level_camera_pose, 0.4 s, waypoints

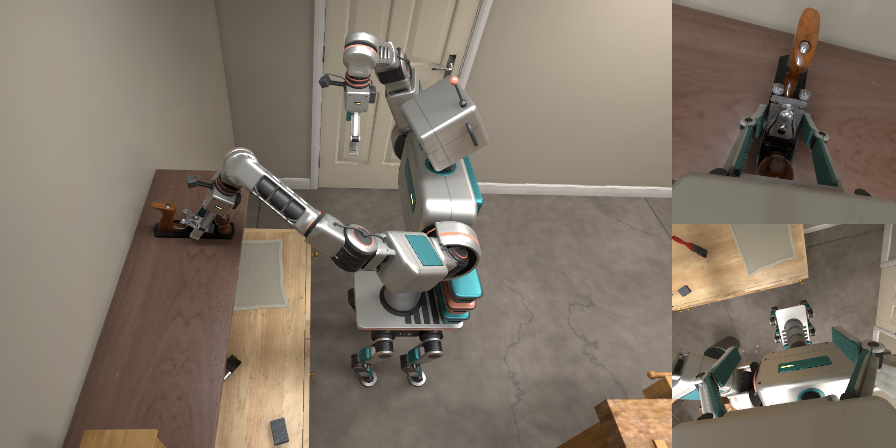R 95 824 1032, 0 100 0, -3 0 100, 144. L -324 974 806, -53 85 -1, -3 0 100, 56. Camera 1474, 5 76 65, 100 -6 0
R524706508500600500497500600144 L419744452447585499497500600056

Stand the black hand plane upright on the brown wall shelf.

R519715510502600505476495597132 L419744452447585499497500600091
